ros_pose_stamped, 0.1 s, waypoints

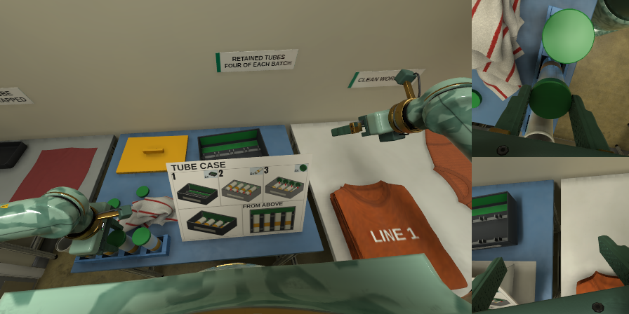R 440 -362 333, 57 14 -81, 20 -98 -3, 110. L 250 311 157, 1 1 -100, -100 -1 -1, 46. Base. Camera 94 -7 716, 58 -5 -81, -8 -100 0
right_pose: {position: {x: 0.4397, y: -0.3616, z: 0.3327}, orientation: {x: -0.947, y: -0.092, z: -0.305, w: 0.044}}
right_gripper: {position: 0.1100}
left_pose: {position: {x: 0.2502, y: 0.3115, z: 0.1569}, orientation: {x: -0.711, y: 0.703, z: -0.003, w: 0.007}}
left_gripper: {position: 0.0456}
base: {forward: 0.0000, left: 0.0000, turn_left: 0.000}

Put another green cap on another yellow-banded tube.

right_pose: {position: {x: 0.4409, y: -0.3606, z: 0.3330}, orientation: {x: -0.947, y: -0.093, z: -0.305, w: 0.043}}
left_pose: {position: {x: 0.2500, y: 0.3124, z: 0.1522}, orientation: {x: -0.710, y: 0.704, z: -0.004, w: 0.005}}
left_gripper: {position: 0.0577}
base: {forward: 0.0001, left: -0.0004, turn_left: -0.001}
